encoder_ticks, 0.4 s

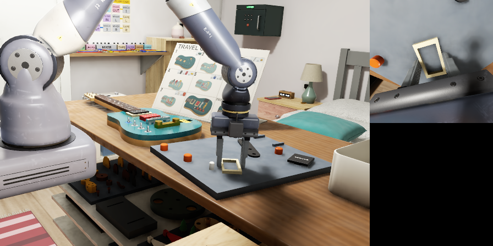R joints 30 48 90 -1 41 -79, 451 -239 32, 0 0 -100, 76 -65 0, 47. Torso joints 526. Base. Camera -177 -809 354, 62 74 -26, 78 -63 4
2392,2599,3072,2040,2519,1144,47,526,0,0,2048

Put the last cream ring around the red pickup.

2393,2595,3073,2041,2524,1143,39,526,0,0,2048
